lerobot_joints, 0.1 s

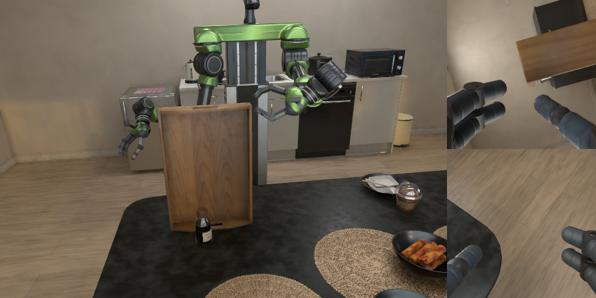R joints 62 8 126 47 -98 86, 399 -608 201, 41 -50 -77, -77 -63 0, 76, tips 0 -47 146, 12 46 147, -12 46 147. L joints -8 68 49 50 -99 -90, 729 -97 469, -26 -96 -5, 35 -4 -93, 26, tips 0 21 143, 12 -22 146, -12 -22 146. Torso joints 551. Camera 1724 -300 703, -93 8 -36, 10 99 -4
{"right_j1.pos": 62.1, "right_j2.pos": 7.5, "right_j3.pos": 125.6, "right_j4.pos": 47.5, "right_j5.pos": -98.0, "right_j6.pos": 86.0, "right_grip.pos": 60, "right_thumb_x.pos": 0.0, "right_thumb_y.pos": -47.0, "right_thumb_z.pos": 145.6, "right_index_x.pos": 11.5, "right_index_y.pos": 46.0, "right_index_z.pos": 146.7, "right_middle_x.pos": -11.5, "right_middle_y.pos": 46.0, "right_middle_z.pos": 146.7, "left_j1.pos": -8.2, "left_j2.pos": 68.2, "left_j3.pos": 48.6, "left_j4.pos": 50.0, "left_j5.pos": -99.4, "left_j6.pos": -90.5, "left_grip.pos": 21, "left_thumb_x.pos": 0.0, "left_thumb_y.pos": 20.7, "left_thumb_z.pos": 143.5, "left_index_x.pos": 11.5, "left_index_y.pos": -22.4, "left_index_z.pos": 145.6, "left_middle_x.pos": -11.5, "left_middle_y.pos": -22.4, "left_middle_z.pos": 145.6, "t1.pos": 551.4}

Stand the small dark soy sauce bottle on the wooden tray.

{"right_j1.pos": 62.1, "right_j2.pos": 7.5, "right_j3.pos": 125.6, "right_j4.pos": 47.5, "right_j5.pos": -98.0, "right_j6.pos": 85.9, "right_grip.pos": 61, "right_thumb_x.pos": 0.0, "right_thumb_y.pos": -46.7, "right_thumb_z.pos": 145.6, "right_index_x.pos": 11.5, "right_index_y.pos": 46.4, "right_index_z.pos": 146.7, "right_middle_x.pos": -11.5, "right_middle_y.pos": 46.4, "right_middle_z.pos": 146.7, "left_j1.pos": -11.6, "left_j2.pos": 69.1, "left_j3.pos": 44.6, "left_j4.pos": 48.7, "left_j5.pos": -95.2, "left_j6.pos": -90.7, "left_grip.pos": 28, "left_thumb_x.pos": 0.0, "left_thumb_y.pos": 27.0, "left_thumb_z.pos": 144.8, "left_index_x.pos": 11.5, "left_index_y.pos": -26.3, "left_index_z.pos": 147.3, "left_middle_x.pos": -11.5, "left_middle_y.pos": -26.3, "left_middle_z.pos": 147.3, "t1.pos": 551.4}
